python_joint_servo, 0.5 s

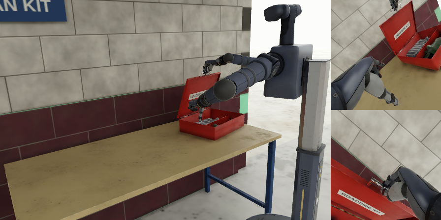R joints 74 45 -68 102 21 -65 64, 696 -205 443, 53 -3 -85, 85 -4 53, 0, tips 16 40 124, 22 51 126, 4 49 124, -13 53 122, -27 53 109. L joints 26 79 -56 125 11 -17 58, 475 238 253, 37 -23 -90, -77 47 -44, 72, tips 15 12 123, 15 -105 124, 7 -44 74, -10 -40 67, -21 -39 60. Torso joints 872. Base. Camera -425 1528 697, 64 -72 -25, -75 -66 -4
right.servo_j([1.294, 0.784, -1.195, 1.787, 0.370, -1.142, 1.124])
right.gripper.move(0.000)
right.move_thumb(0.016, 0.040, 0.124)
right.move_index(0.022, 0.051, 0.126)
right.move_middle(0.004, 0.049, 0.124)
right.move_ring(-0.013, 0.053, 0.122)
right.move_little(-0.027, 0.053, 0.109)
left.servo_j([0.456, 1.376, -0.982, 2.182, 0.194, -0.295, 1.019])
left.gripper.move(0.072)
left.move_thumb(0.015, 0.012, 0.123)
left.move_index(0.015, -0.105, 0.124)
left.move_middle(0.007, -0.044, 0.074)
left.move_ring(-0.010, -0.040, 0.067)
left.move_little(-0.021, -0.039, 0.060)
torso.move(0.872)
base.move(0.000, 0.000, 0.000)

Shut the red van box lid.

right.servo_j([1.202, 0.885, -1.182, 2.036, 0.324, -1.257, 1.216])
right.move_thumb(0.017, 0.056, 0.118)
right.move_index(0.020, 0.041, 0.121)
right.move_middle(0.004, 0.048, 0.123)
right.move_ring(-0.012, 0.051, 0.121)
right.move_little(-0.027, 0.053, 0.108)
left.servo_j([0.445, 1.380, -0.974, 2.187, 0.179, -0.296, 1.032])
